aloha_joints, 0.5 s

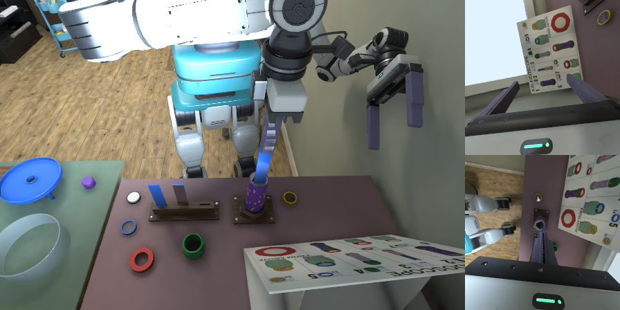R joints 100 5 -81 69 -84 103 -12, 491 13 1035, 0 0 -100, 98 -20 0, 2. L joints -1 37 24 130 -116 68 -97, 505 307 1020, 84 -38 -39, -38 11 -92, 128. Torso joints 340. Base. Camera 786 -145 1386, -62 18 -76, 24 97 3
[-0.013, 0.650, 0.418, 2.273, -2.032, 1.184, -1.689, 1.00, 1.753, 0.081, -1.409, 1.209, -1.459, 1.798, -0.214, 0.01, 0.340, 0.000, 0.000, 0.000]

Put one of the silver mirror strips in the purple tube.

[-0.013, 0.649, 0.418, 2.273, -2.031, 1.184, -1.689, 1.00, 1.629, 0.108, -1.482, 1.287, -1.540, 1.679, -0.187, 0.00, 0.340, 0.000, 0.000, 0.000]
